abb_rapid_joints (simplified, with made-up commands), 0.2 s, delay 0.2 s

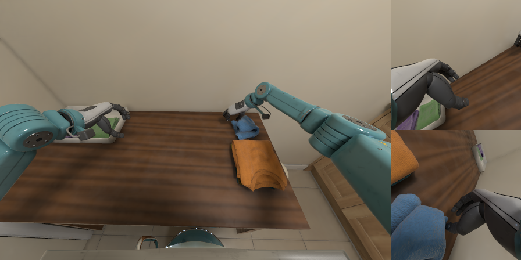R joints 78 25 -76 44 101 -56 -87, 665 -206 863, 34 -12 -93, 5 99 -11, 31, tips 15 24 125, 21 70 125, 4 70 125. L joints 21 54 -6 139 44 -76 47, 462 252 1022, 25 -26 -93, -97 1 -26, 57, tips 15 -11 125, 21 -83 125, 4 -83 125. Torso joints 301. Base. Head 0 49. Camera 149 0 1353, 66 0 -75, 0 -100 0
T_ROB_R: MoveAbsJ [78.1,25.3,-75.7,44.3,101.2,-55.9,-87.4], v10, fine, tool0;
T_ROB_R: g_MoveTo 31.1;
T_ROB_R: Set_thumb [15.2,23.8,124.5];
T_ROB_R: Set_index [21.2,69.7,125.4];
T_ROB_R: Set_middle [4.2,70.1,125.2];
T_ROB_L: MoveAbsJ [21.2,54.0,-5.6,138.6,43.9,-75.6,47.3], v10, fine, tool0;
T_ROB_L: g_MoveTo 57.0;
T_ROB_L: Set_thumb [14.9,-10.9,124.6];
T_ROB_L: Set_index [21.1,-82.7,125.4];
T_ROB_L: Set_middle [4.1,-83.2,125.0];
Set_torso [300.6];
Set_base [0.0,0.0,0.0];
Set_head [0.0,48.7];

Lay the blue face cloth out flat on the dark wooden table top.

T_ROB_R: MoveAbsJ [78.4,22.0,-79.0,41.1,95.9,-52.7,-82.5], v80, fine, tool0;
T_ROB_R: Set_thumb [15.4,23.8,124.5];
T_ROB_R: Set_index [21.1,69.6,125.7];
T_ROB_R: Set_middle [4.3,70.0,125.5];
T_ROB_L: g_MoveTo 56.8;
T_ROB_L: Set_thumb [15.1,-11.0,124.7];
T_ROB_L: Set_index [21.0,-82.0,124.6];
T_ROB_L: Set_middle [4.2,-82.5,124.4];
Set_base [0.0,0.1,0.0];
Set_head [0.1,48.7];
